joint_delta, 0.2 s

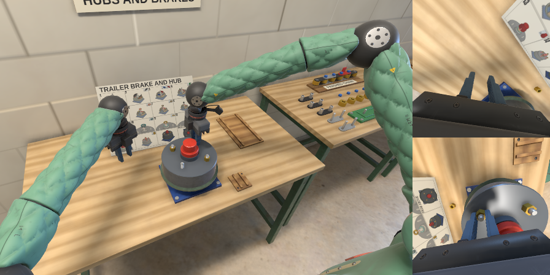R joints 133 -1 -129 90 -39 60 143, 730 195 145, 1 1 -100, -99 -15 -1, 18. L joints 99 65 -90 100 95 -98 -113, 761 467 122, 0 0 -100, 53 -85 0, 29. Torso joints 493. Base. Camera 99 456 757, 68 -33 -66, -39 -92 6

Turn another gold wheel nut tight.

R502499500501500500502482 B500500500
